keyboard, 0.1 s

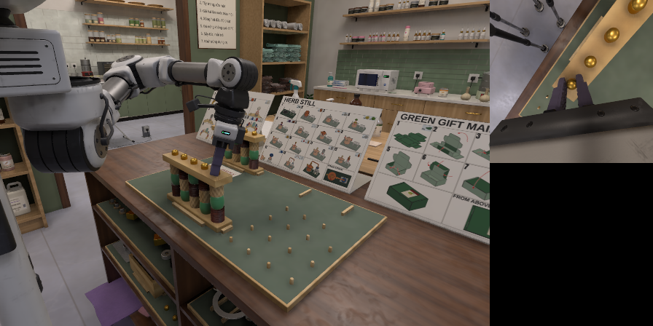R -69 256 627, -25 97 -1, -6 0 100, 18. Base. Camera 431, 0 36 93, 100 -1 0

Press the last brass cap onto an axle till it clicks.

> a1 f1 z14
